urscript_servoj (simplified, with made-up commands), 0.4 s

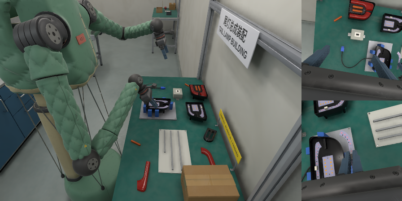R joints 16 26 -58 130 -4 -98 -119, 529 -8 919, 58 -1 -82, 0 -100 1, 7. L joints 23 61 -24 136 56 -95 -135, 595 338 1123, 35 -4 -93, -10 -99 0, 110. Torso joints 854. Base. Camera 537 -925 1616, -3 81 -58, 100 4 0
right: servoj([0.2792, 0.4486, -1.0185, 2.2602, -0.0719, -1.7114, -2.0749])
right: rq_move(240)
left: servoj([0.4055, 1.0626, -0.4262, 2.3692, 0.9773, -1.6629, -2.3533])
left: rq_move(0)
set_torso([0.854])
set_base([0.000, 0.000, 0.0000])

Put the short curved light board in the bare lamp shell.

right: servoj([0.2720, 0.3680, -1.0821, 2.1900, -0.1418, -1.7072, -2.0484])
right: rq_move(255)
left: servoj([0.4084, 1.0595, -0.4290, 2.3703, 0.9751, -1.6664, -2.3516])
set_base([0.000, 0.000, -0.0001])
